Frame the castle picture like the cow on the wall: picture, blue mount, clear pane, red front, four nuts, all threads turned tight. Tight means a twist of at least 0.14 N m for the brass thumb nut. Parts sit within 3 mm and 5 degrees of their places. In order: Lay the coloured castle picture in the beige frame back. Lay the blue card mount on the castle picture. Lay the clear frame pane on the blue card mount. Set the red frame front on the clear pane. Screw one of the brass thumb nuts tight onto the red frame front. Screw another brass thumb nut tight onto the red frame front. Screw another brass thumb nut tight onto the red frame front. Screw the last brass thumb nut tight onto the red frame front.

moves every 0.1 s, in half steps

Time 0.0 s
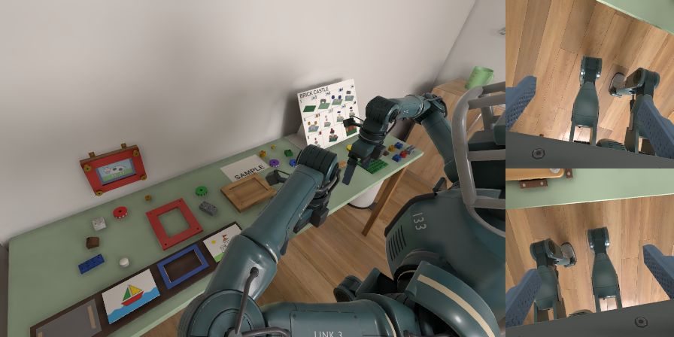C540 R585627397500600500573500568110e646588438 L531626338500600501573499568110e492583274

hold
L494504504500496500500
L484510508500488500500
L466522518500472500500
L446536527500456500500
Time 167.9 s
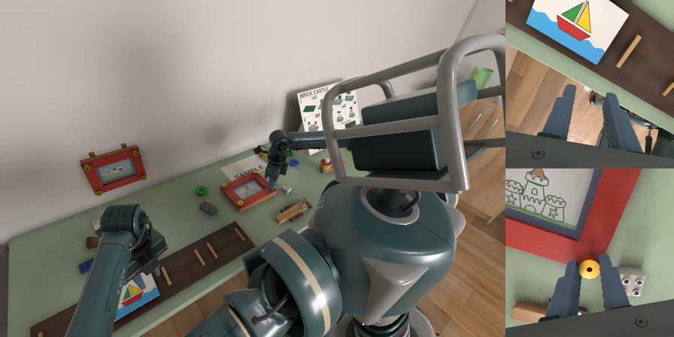C540 R527675430499600500537500593021e601621440 L443653325500600500561500579031e452610251

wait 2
R500502500
R500504502
R500508502
R500508500
R500506500
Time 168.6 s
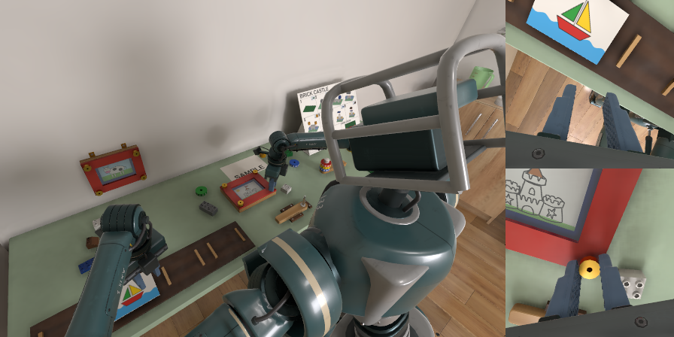C540 R527676430499600500537500593021e601622440 L443653325500600500561500579031e452610251

R500506500
hold
hold
R500504500500524500496
R500504500498554500500
R500504500498586502500
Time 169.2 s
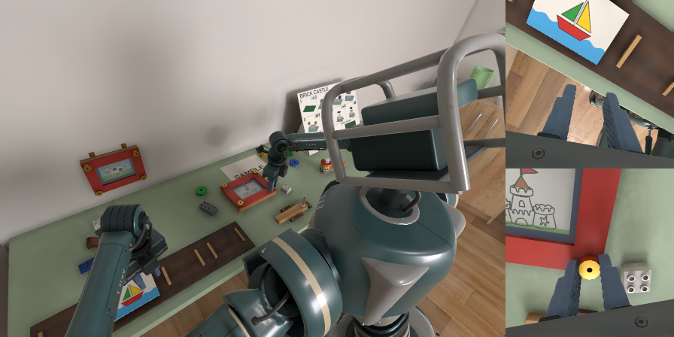C540 R527676430499600500560501580021e601622440 L443653325500600500561500579031e452610251

R500504500498608502500
R500504500498620500500
R500504500498622500500
R500504500498624500500
R500504500498622500500
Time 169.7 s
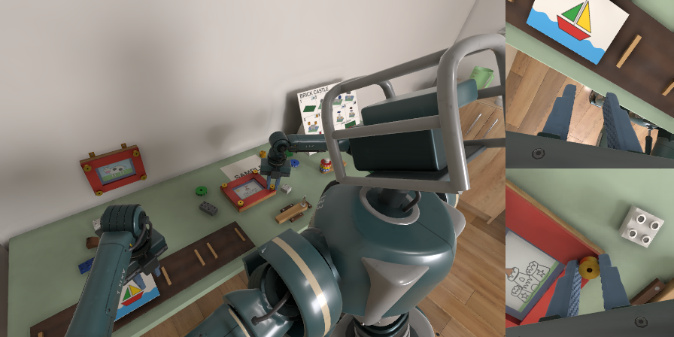C540 R527676430499600501599501483021e601625439 L443653325500600500561500579031e452610251

R500504500498620502500
R500504500498622502500
R500504500498622500500
R500504500498622500500
R500504500498622500500
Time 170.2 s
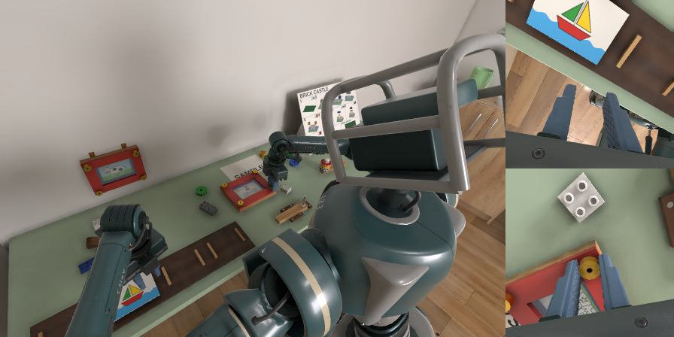C540 R527676430499600501528501404021e601629438 L443653325500600500561500579031e452610251

R500504498498624500500
R500504498498622500500
R500504498498622502500
R500504498496622502500
R500504498496622500500
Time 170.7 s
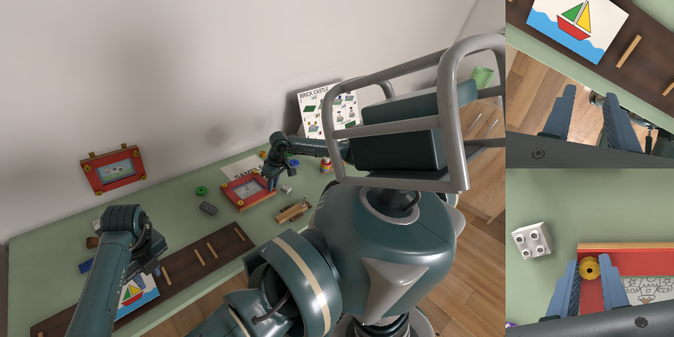C540 R527676430498600500426499433021e601633437 L443653325500600500561500579031e452610251

R500504498496622500500
R500504498498622500500e500502498
R500504498498622500500
R500504498498620500500e500510496
R500504498498620500500e502498502
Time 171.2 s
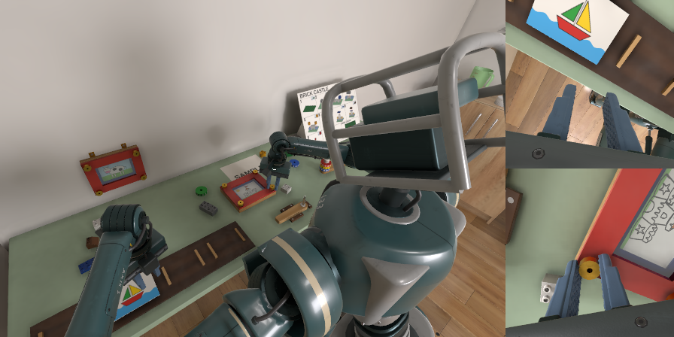C540 R527677430499600501407499537021e600636435 L443653325500600500561500579031e452610251

R500504498496616500500
R500504498496598500500
R500504498498568500510
R500504498500514500507
R500504498500464500500
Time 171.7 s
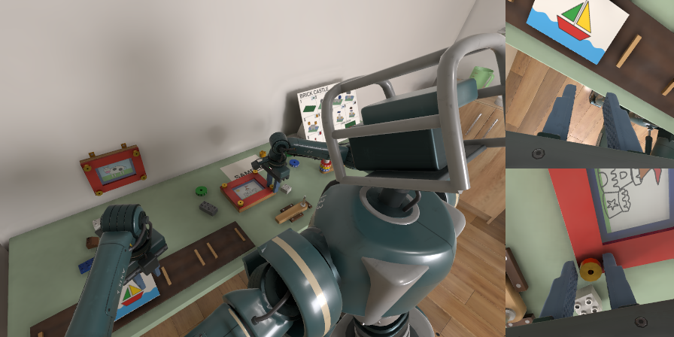C540 R527677430499600500439499579028e600637435 L443653325500600500561500580031e452610251

R500500500502420500500
R500500500502392500500
R498500500502380500500
R500498502502382500500
R500498502502380500500
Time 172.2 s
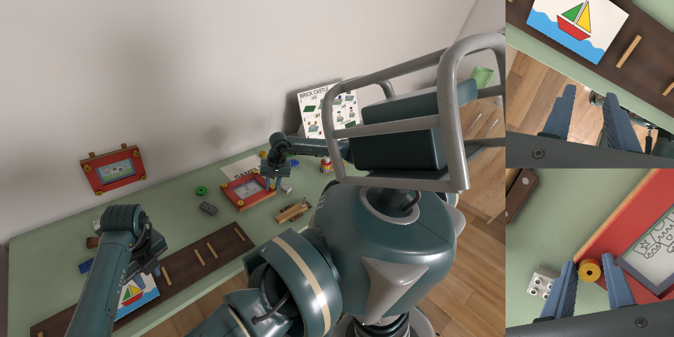C540 R527677430499600500400499491028e601632437 L443653325500600500561500579031e452610251

R500500500502380500500
R500500500502378500500
R500500500502380500500
R500500500502380500500
R500500500502380500500
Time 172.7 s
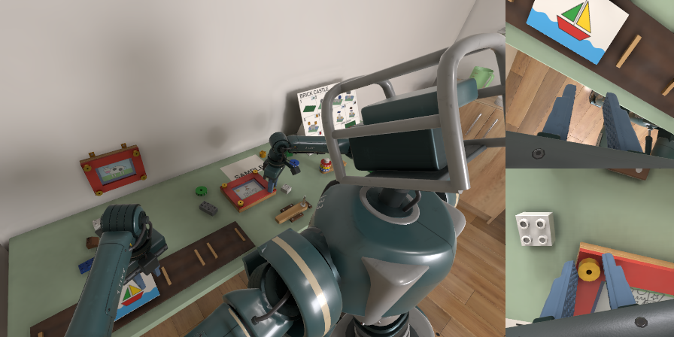C540 R527677430498600500464500407028e601628438 L443653325500600500561500579031e452610251

R500500500502380498500
R500500500502380498500
R500500500502380500500
R500500502502380500500
R500500500502380500500
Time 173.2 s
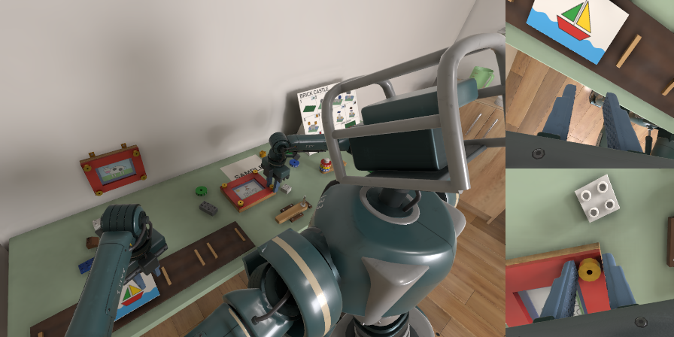C540 R527677430499600501560501420028e601624439 L443653325500600500561500579031e452610251

R500500500500380500500
R500500500502378498500
R500500500502380500500
R500500500502380500500
R500500500502380500500
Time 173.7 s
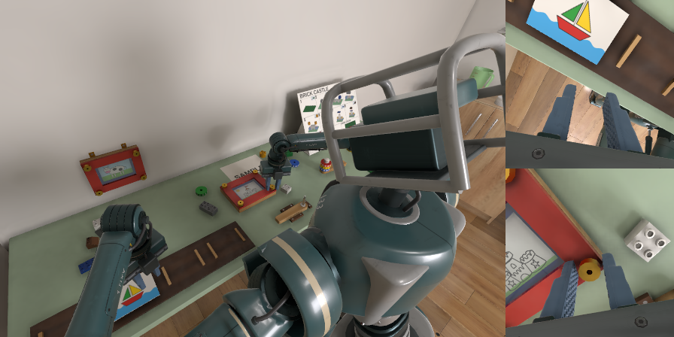C540 R527677430498600501596502529028e602621440 L443653325500600500561500579031e452610251

R500500500502378498500
R500500500502382498500
R500500500502404500500
R500500500500432500500
R500500500500462500500
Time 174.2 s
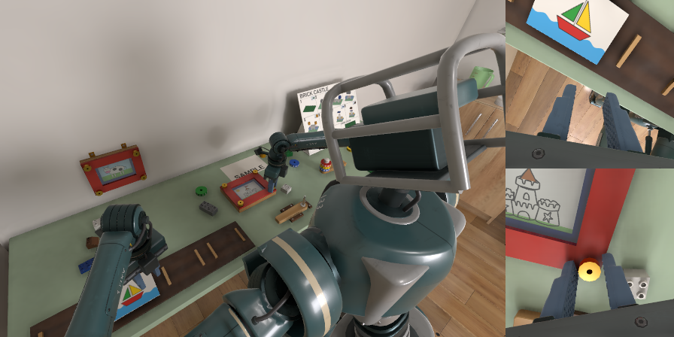C540 R527677430498600500541501591028e602619440 L443653325500600500561500579031e452610251

hold
hold
hold
R500498500
R500494500500504500490
R500494500500524500500
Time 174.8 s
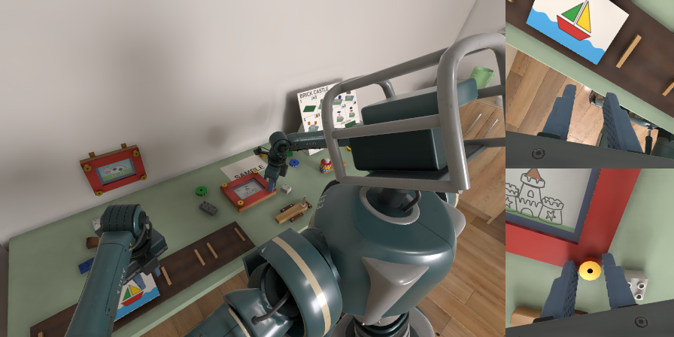C540 R527676430498600500542500591024e602619440 L443653325500600500561500579031e452610251

R500498500500552500500
R500502500498582500500e500500500
R500502500498606500500
R500502500498618500500
R500502500498622500500
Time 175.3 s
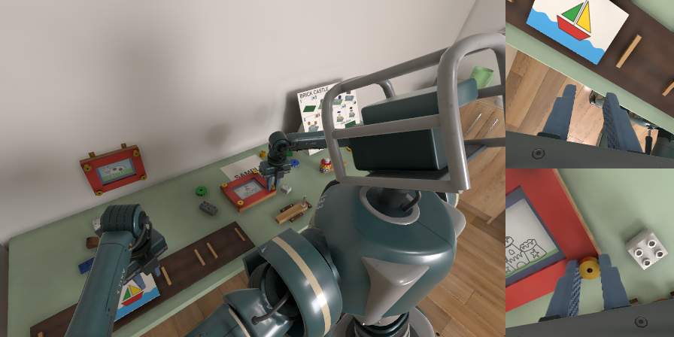C540 R527676430499600501596501526021e601620440 L443653325500600500561500579031e452610251

R500502498498618502500
R500502498498622502500
R500502498498622502500
R500502498498620500500
R500502500498620500500
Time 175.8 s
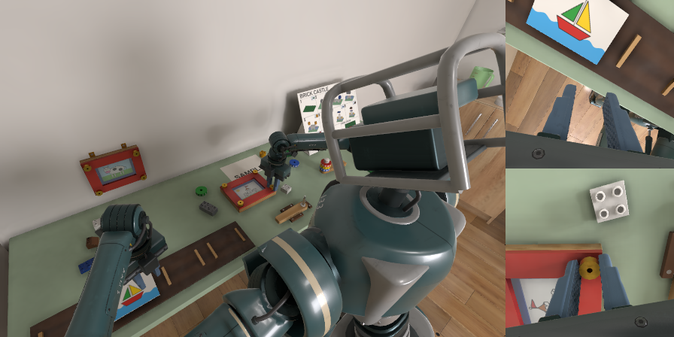C540 R527676430499600501574501433021e601623440 L443653325500600500561500579031e452610251

R500502500498622502500
R500502500498622502500
R500502500498618502500
R500502500498618500500
R500502500498620500500
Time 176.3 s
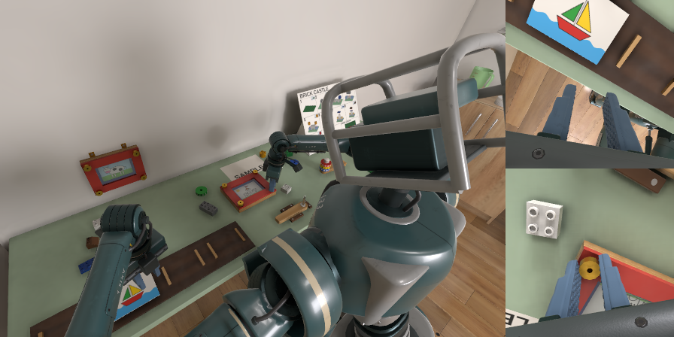C540 R527676430499600500462500408021e601626439 L443653325500600500561500579031e452610251

R500502500498620500500
R500502500498622502500
R500502500498622502500
R500502500498622500500
R500502500498620500500
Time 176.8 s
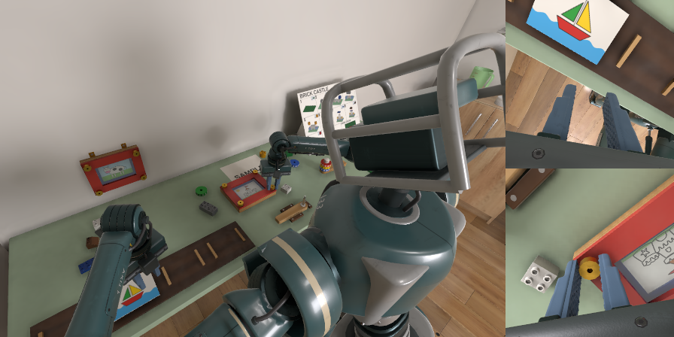C540 R527676430499600500400499494021e601631437 L443653325500600500561500579031e452610251

R500502500498620500500
R500502500498622500500
R500502500498616500500
R500502500498596500500
R500502500498564502510
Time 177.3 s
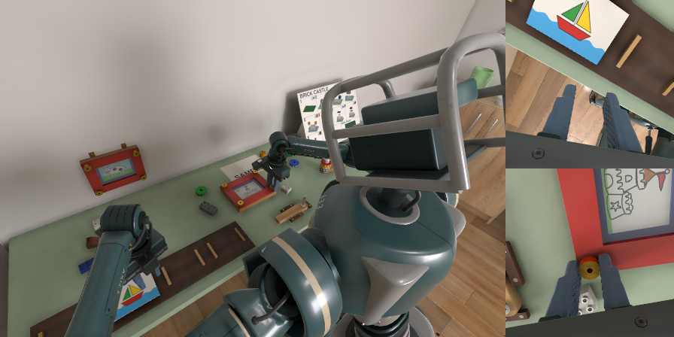C540 R527676430499600500440499580021e600635436 L443653325500600500561500579031e452610251

R500502500500512500507
R500502500500462500500
R500498500500420500500
R500498500502392500500
R500500500502382500500
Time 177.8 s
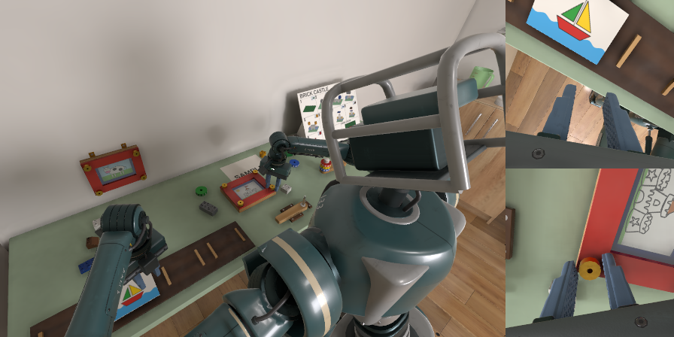C540 R527677430499600500406499534028e601634436 L443653325500600500561500579031e452610251

R500500500502380500500
R500498500502380500500
R500500500502380500500
R500500500502380500500
R500500500502380500500
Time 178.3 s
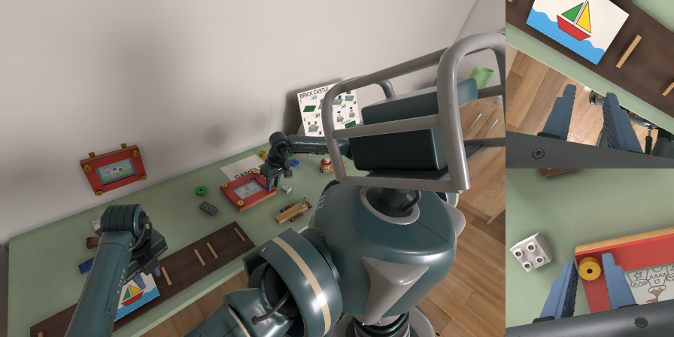C540 R527677430499600500428499431028e601629438 L443653325500600500561500579031e452610251

R500500500502378500500
R500500500502380500500
R500500500502380500500
R500500500502380500500
R500500500502382498500
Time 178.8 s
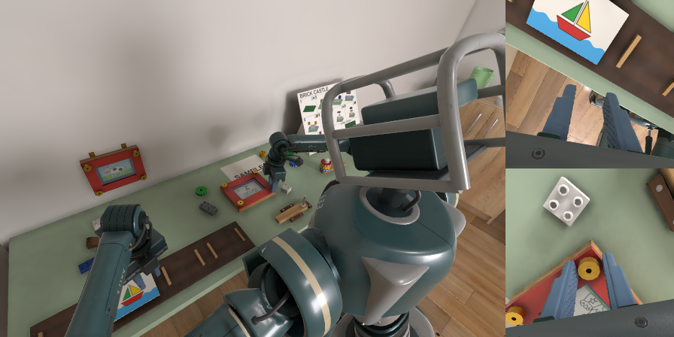C540 R527677430498600500520501402028e602625439 L443653325500600500561500579031e452610251

R500498502502380498500
R500500500502380500500
R500500500500380500500
R500500500502378500500
R500500500502380500500
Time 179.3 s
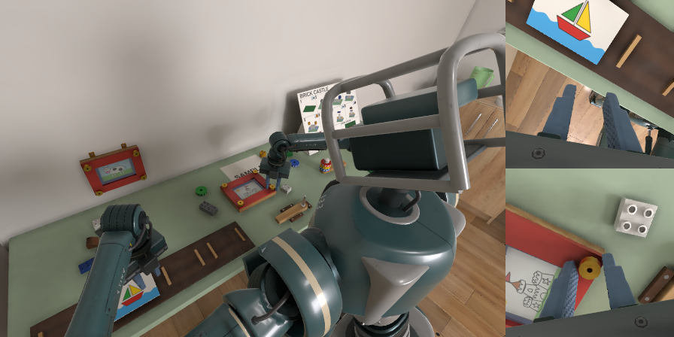C540 R527677430498600501599502485028e602622440 L443653325500600500561500579031e452610251

R500500500502380500500
R500500500502378498500
R500500500502378498500
R500500500502384500500
R500500500500404500500
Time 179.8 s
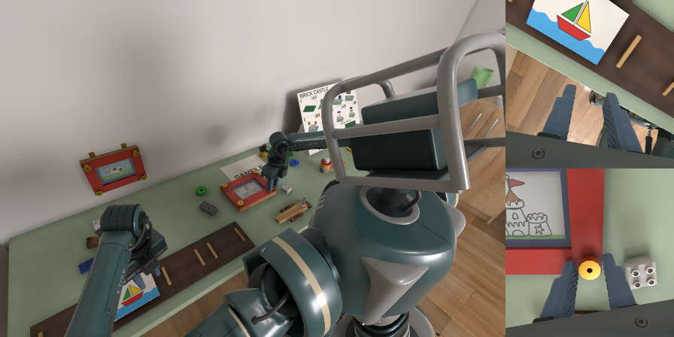C540 R527677430498600500559501581028e602619440 L443653325500600500561500579031e452610251

R500500500500430500500
R500500500500464500500
hold
R500500500500498500500
hold
hold
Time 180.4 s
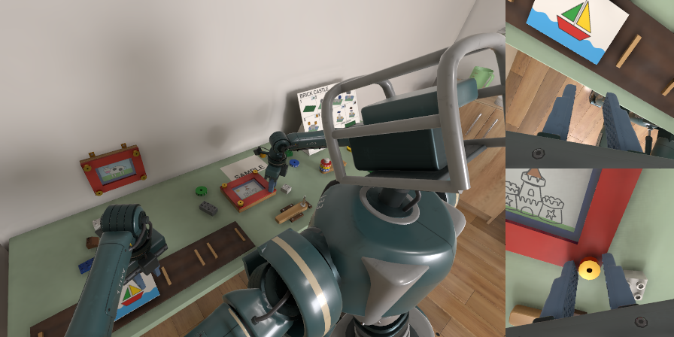C540 R527677430498600500538501592028e602619440 L443653325500600500561500579031e452610251

R500500500500526500490e496496500
R500500500500554500500
R500498500500584500500
R500500500498606500500
R500500500498618500500
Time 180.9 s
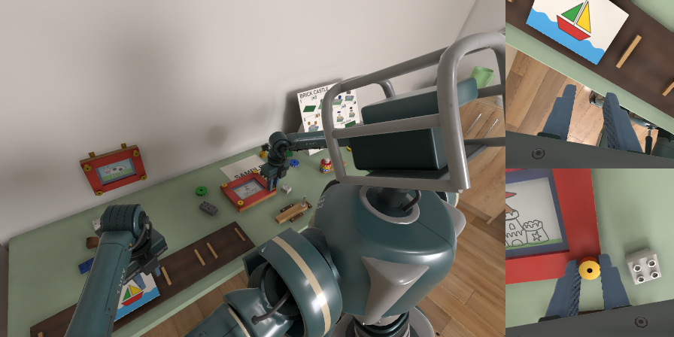C540 R527677430499600500582501557021e601619440 L443653325500600500561500579031e452610251

R500500500498622500500
R500500500498620502500
R500500500498620502500
R500500500498620500500
R500500500498622500500
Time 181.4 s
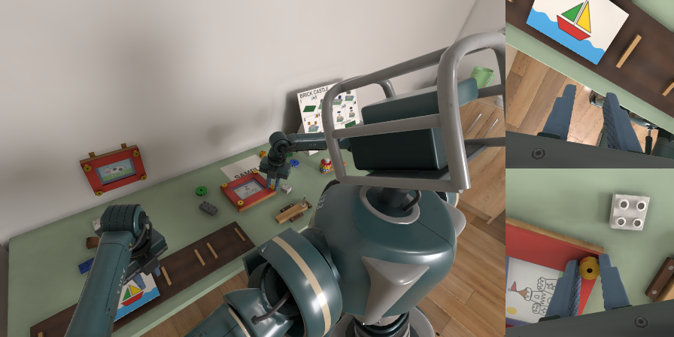C540 R527677430499600500587501451021e601622440 L443653325500600500561500579031e452610251

R500500500498622500500
R500500500498620500500
R500500500498622500500
R500500500498620500500
R500500500498618500500
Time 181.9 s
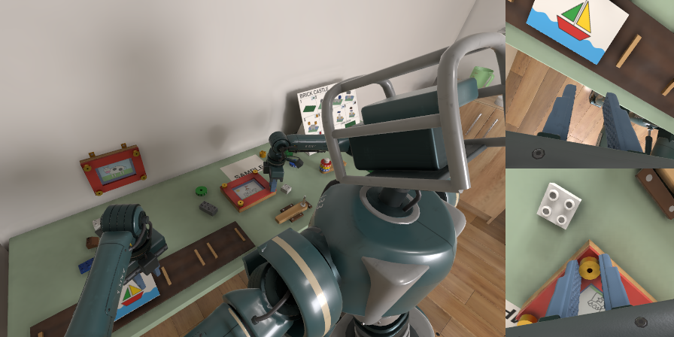C540 R527677430499600500494500400021e601626439 L443653325500600500561500579031e452610251

R500500500498622500500
R500500500500622500500
R500500500500620500500
R500500498498620502500
R500500498498622502500
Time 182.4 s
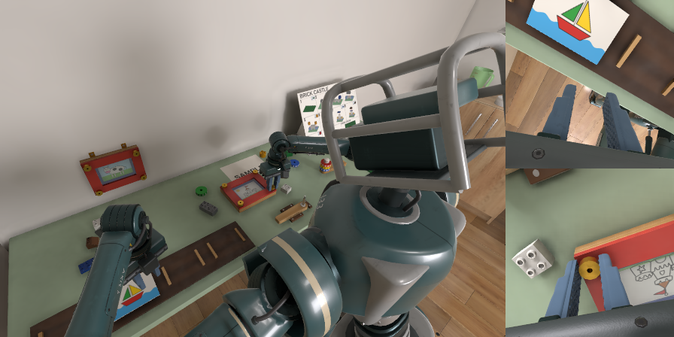C540 R527677430499600500407499462021e601630438 L443653325500600500561500579031e452610251

R500500500498620500500e500508498
R500500500498620500500
R500500500498620500500
R500500500498616500500
R500500500498596500500
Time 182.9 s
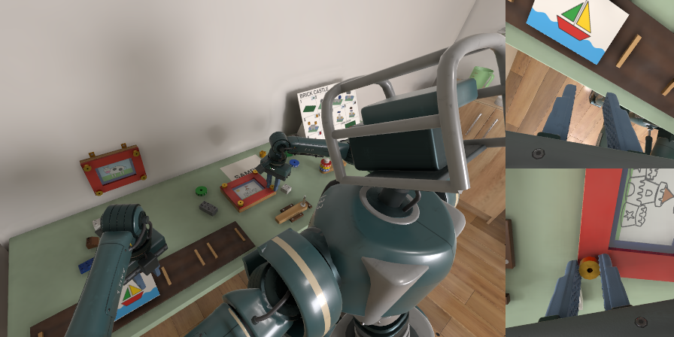C540 R527677430499600501424499565021e601634436 L443653325500600500561500579031e452610251

R500500500498566500510
R500500500498514500506
R500500498500462500500
R500500500502418500500
R500500500502392500500
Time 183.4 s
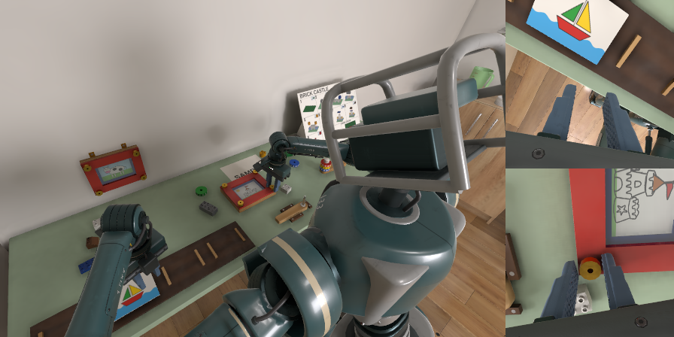C540 R527677430499600500422499562027e601634436 L443653325500600500561500579031e452610251

R500500500502384500500
R500500500502378500500
R500500500502380500500
R500500500502380500500
R500500500502380500500
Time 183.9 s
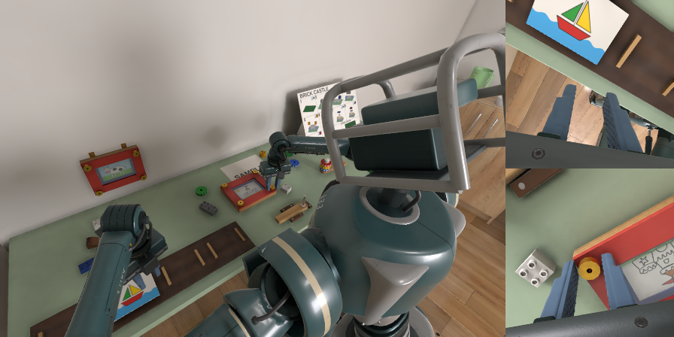C540 R527677430499600500409499458027e601629438 L443653325500600500561500579031e452610251

R500500500502380500500
R500500500502380500500
R500500500502382500500
R500500500502380500500
R500500500502378498500
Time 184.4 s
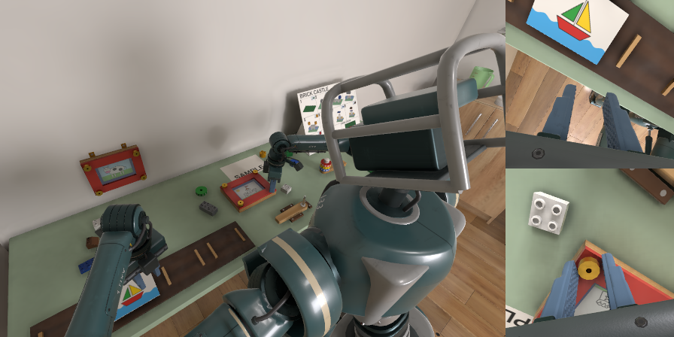C540 R527677430498600500498500400027e602625439 L443653325500600500561500579031e452610251

R500500502502380498500
R500500500502380500500
R500500500500382500500
R500500500502378500500
R500500500502378500500
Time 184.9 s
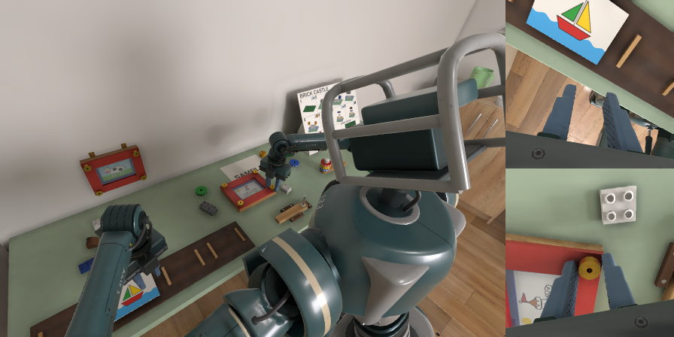C540 R527677430499600500589501454027e602622440 L443653325500600500561500579031e452610251

R500500500502380500500
R500500500502380498500
R500500500502382498500
R500500500502382500500
R500498500502384500500
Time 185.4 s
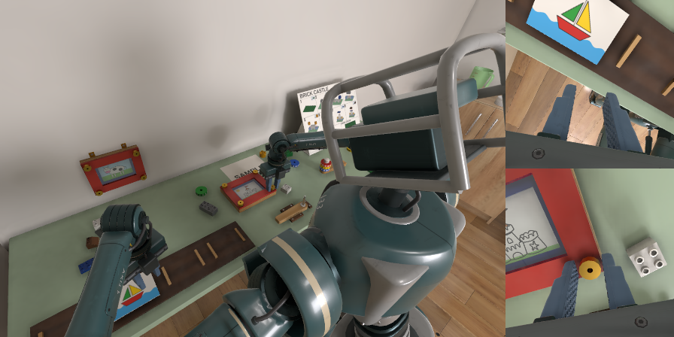C540 R527677430498600500580501559027e602620440 L443653325500600500561500579031e452610251

R500498500502404500500
R500500500500430500500
R500502500500464498500
R500500500500488498500
R500500500500498500500
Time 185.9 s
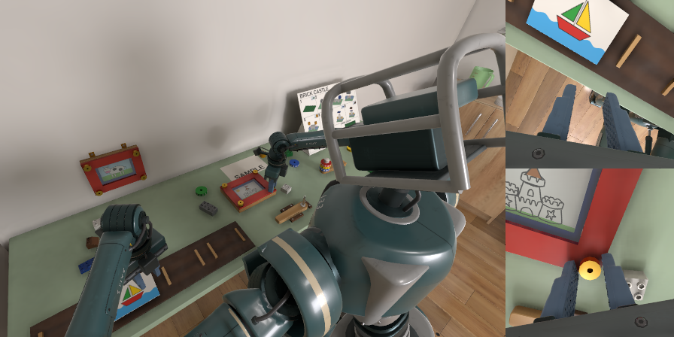C540 R527677430499600500538500592027e601618440 L443653325500600500561500579031e452610251

hold
R500500500500504500490
R500498500500526500500
R500498500500552500500
R500500500498582500500
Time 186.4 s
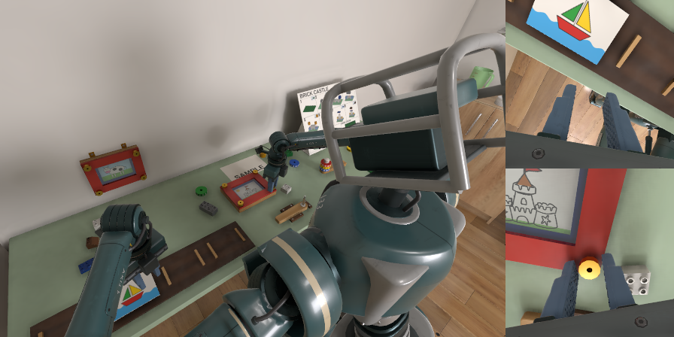C540 R527676430499600501555500583027e601619440 L443653325500600500561500579031e452610251

R500500498498608500500
R500500500498618500500
R500500500498618502500e504502500
R500500500498618502500
R500500500498620500500
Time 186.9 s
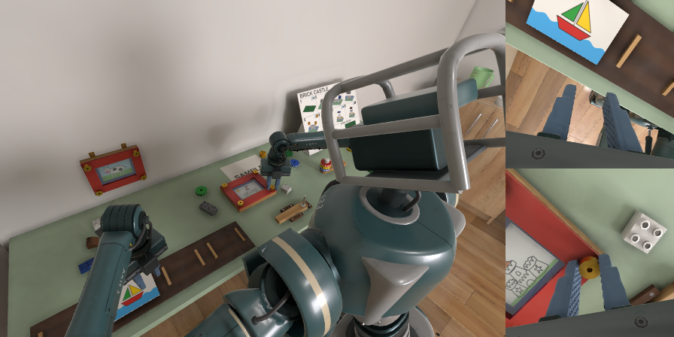C540 R527676430498600500600502494021e602620440 L443653325500600500561500579031e452610251

R500500500498622500500
R500500500498622500500
R500502500498620500500
R500502500498620500500
R500502500498620500500
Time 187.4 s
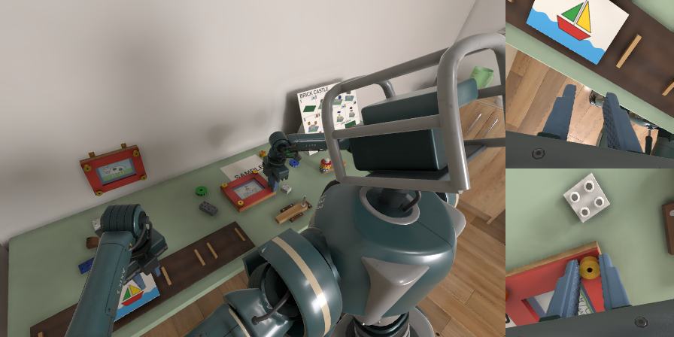C540 R527677430499600500538501407021e601624439 L443653325500600500561500579031e452610251

R500502500498622500500
R500502500498620500500
R500502500498618500500
R500502500498620500500
R500502500498622500500
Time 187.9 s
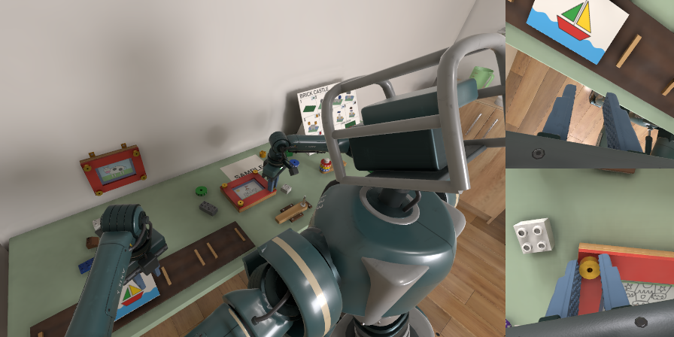C540 R527677430499600500434499425021e601627439 L443653325500600500561500579031e452610251

R500502500498622500500
R500502500498622500500
R500502500498622500500
R500502500498620500500
R500502500498620500500
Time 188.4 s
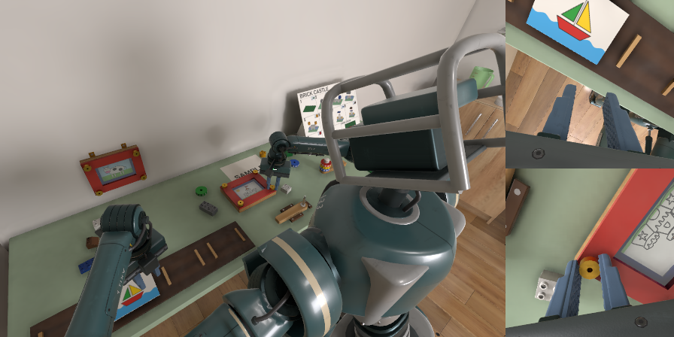C540 R527677430499600500404499527021e601632437 L443653325500600500561500579031e452610251

R500502500498618500500
R500502500498594500500
R500502500500566500510
R500502500500514500507
R500500500500462500500
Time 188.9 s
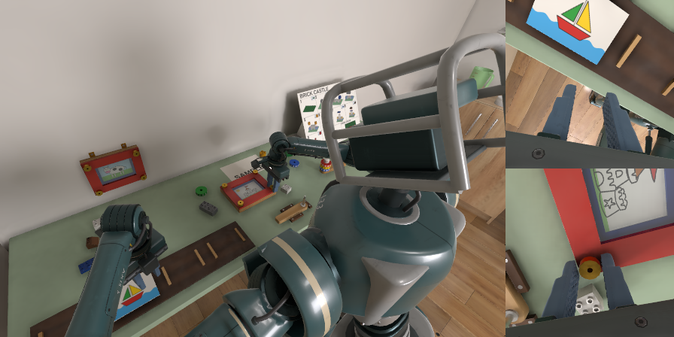C540 R527677430499600500443499582028e601635436 L443653325500600500561500579031e452610251

R500498500502418500500
R500500500502392500500
R500500500502382500500
R500500500502380500500
R500500500502380500500
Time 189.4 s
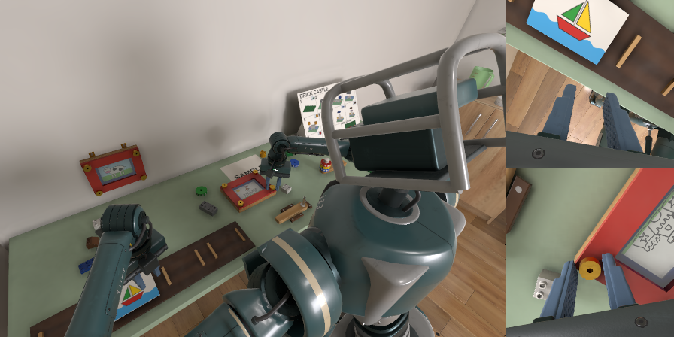C540 R527677430499600500400499502028e601631438 L443653325500600500561500579031e452610251

R500500500502380500500
R500500500502378500500
R500500500502378500500
R500500500502380500500
R500498500502380498500
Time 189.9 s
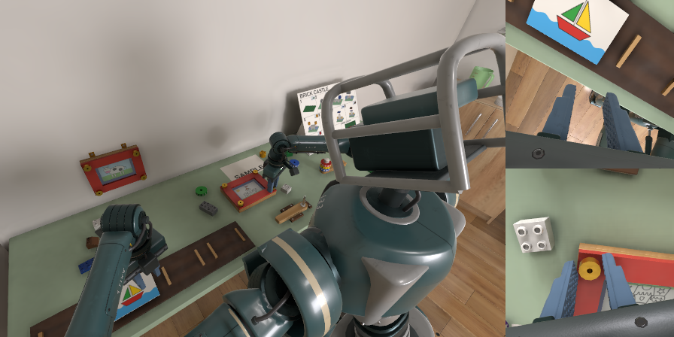C540 R527677430498600500455500411028e602627439 L443653325500600500561500579031e452610251

R500500500502380498500
R500500500502380500500
R500500502502380500500
R500500500500382500500
R500500500500380500500
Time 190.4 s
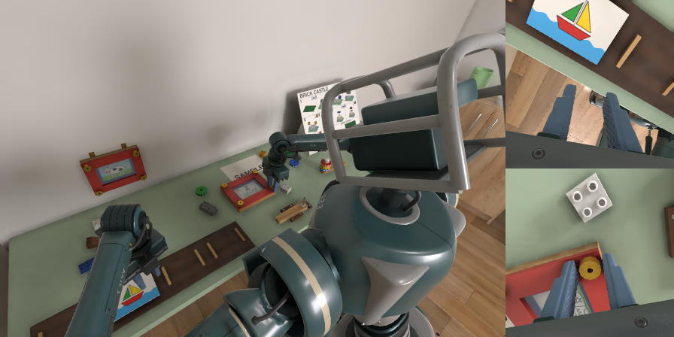C540 R527677430499600501551501414028e602623439 L443653325500600500561500579031e452610251

R500500500502378500500
R500500500502380500500
R500500500502380500500
R500500500502382500500
R500500500502378500500
